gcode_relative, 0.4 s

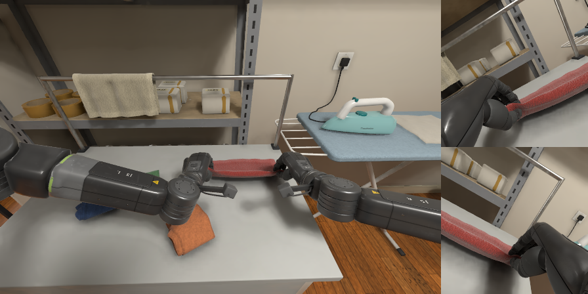R 581 -188 877, 52 20 -83, 85 1 53, 0, tips 8 40 123, 17 54 126, 2 55 126, -12 57 120, -28 57 108. L 577 34 879, 52 -18 -83, -85 -2 -53, 2, tips 16 -40 123, 20 -58 125, 4 -57 125, -12 -57 120, -28 -57 109. Base. Head 0 27. Camera 169 -1 1280, 80 0 -59, 0 -100 0

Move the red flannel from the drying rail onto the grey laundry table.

T1 G91 G1 X-22.3 Y0.2 Z-21.6
T2 G91 G1 X-22.7 Y0.6 Z-22.1 A0.0 B0.0 C0.0 S0.0
